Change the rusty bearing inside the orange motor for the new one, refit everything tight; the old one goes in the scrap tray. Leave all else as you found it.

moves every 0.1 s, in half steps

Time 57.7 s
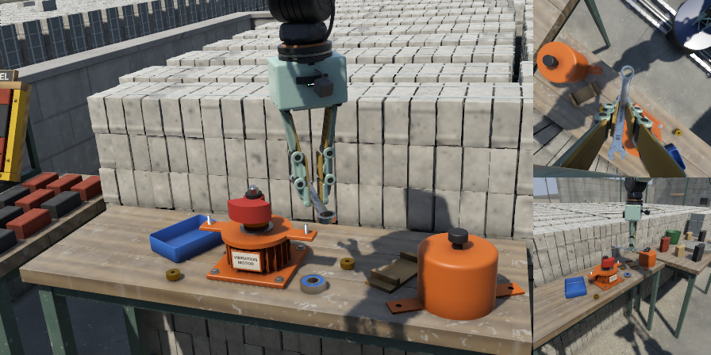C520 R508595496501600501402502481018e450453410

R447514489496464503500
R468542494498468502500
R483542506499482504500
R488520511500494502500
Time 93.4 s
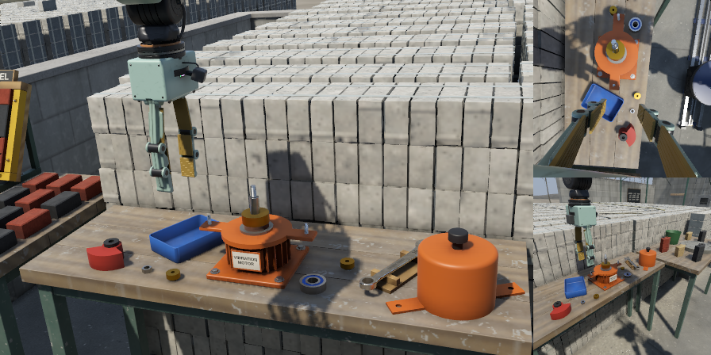C520 R445595534499600501458500409079e416460431

R600460481498502498497
R600458481500504498500
R601460483500504498500
R594472482500504498500
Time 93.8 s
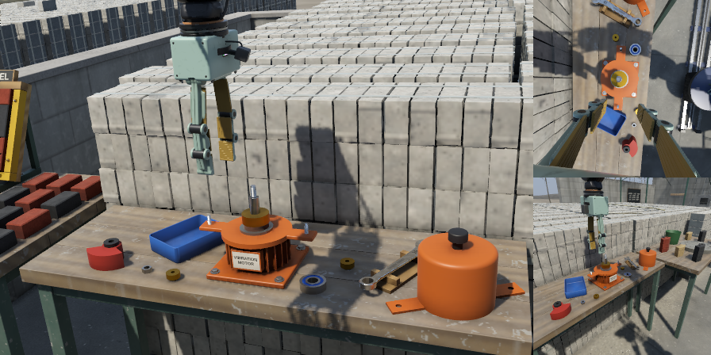C520 R467586531499600500456500410076e427460427

R587490486
R563528489500502498500
R538564494500502498497
R514588497499502496500
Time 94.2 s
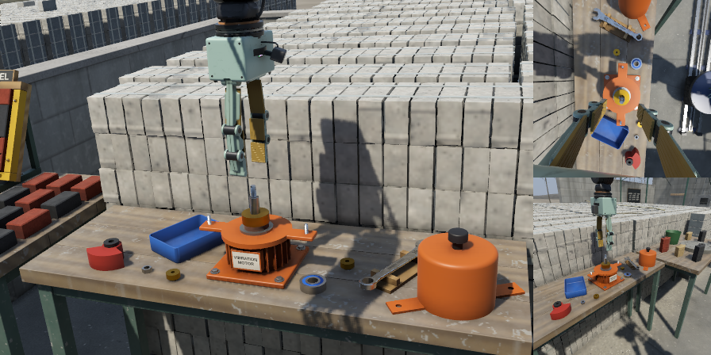C520 R481591528498600500454499411076e436465427

R502592500
R498592500
R498586500
R498568498
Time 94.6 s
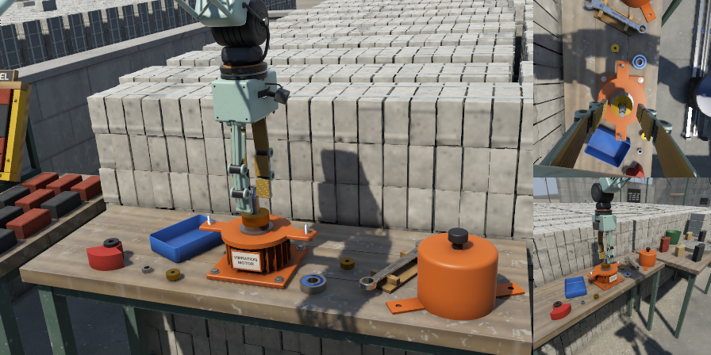C520 R481610528500600499454499411073e438473432

R498548500
R500524500
hold
hold
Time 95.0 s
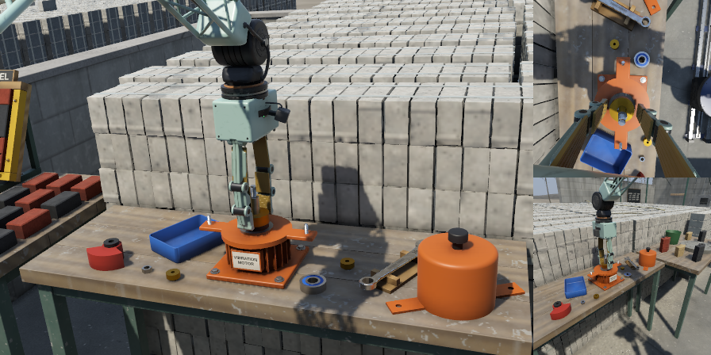C520 R481617528500600500454500411073e438476434

R500498500500502500460
R500502500500502500460
R500500500500500500460
hold
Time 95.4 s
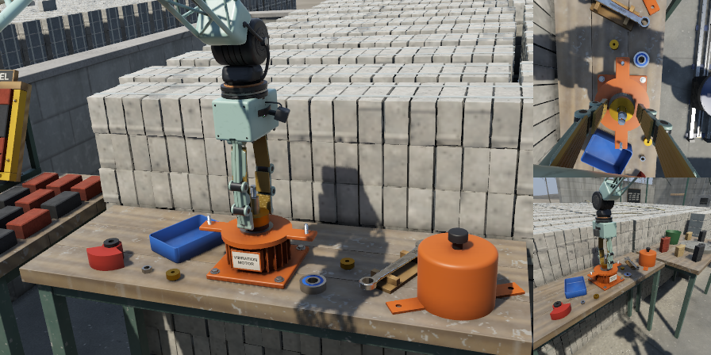C520 R481616528500600500453500412072e438476434

hold
R500502500500500500460
R500502500500500500490
R500502500500500500490
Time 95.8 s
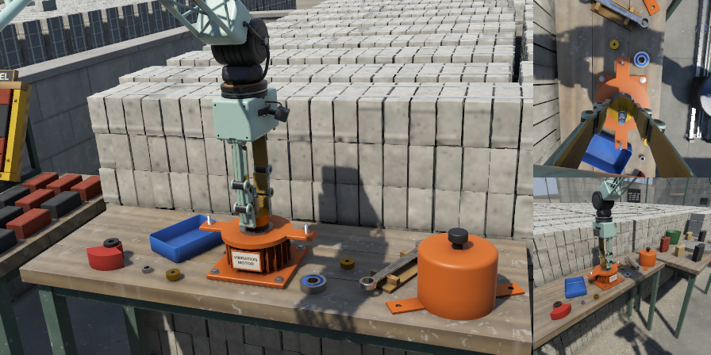C520 R481616528500600500453500412055e438476434

R500502500500500500490
hold
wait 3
R500468500
R500436500
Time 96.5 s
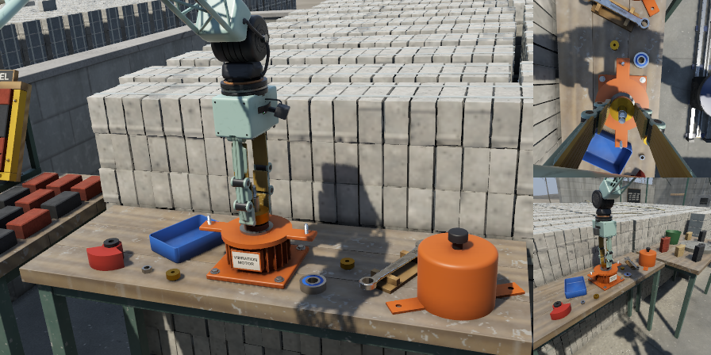C520 R481613528500600500453500412055e438475433

R500408500
R500408502
R500404500
R498408502
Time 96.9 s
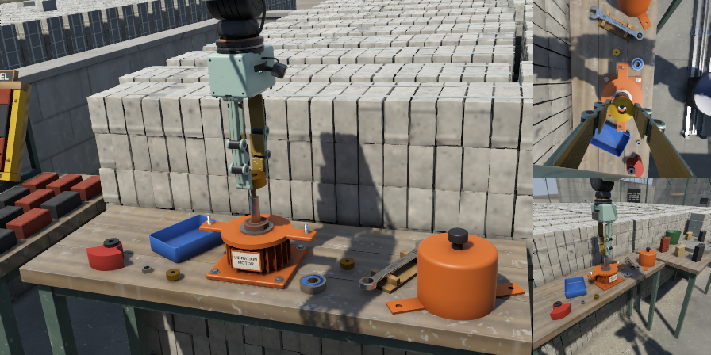C520 R481593528500600500453500412055e436466428

R484422510500502500500
R466442521500504500500
R443480532498504500500
R431516541
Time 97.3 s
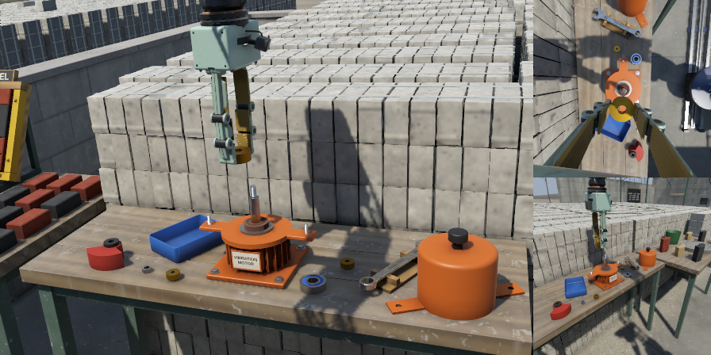C520 R472584533500600500451500413055e431463428

R420544547500504500500
R418546548
R416546548502504500500
R416548548
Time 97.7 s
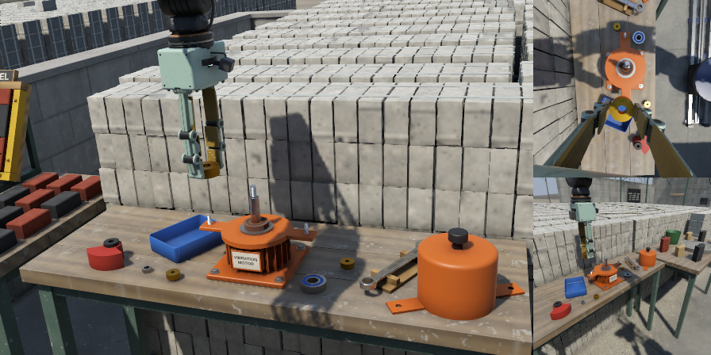C520 R455595543501600499449500414055e422470436

R417548550502504502500
R417548550502504502500
R416546548502504502500
R417548550
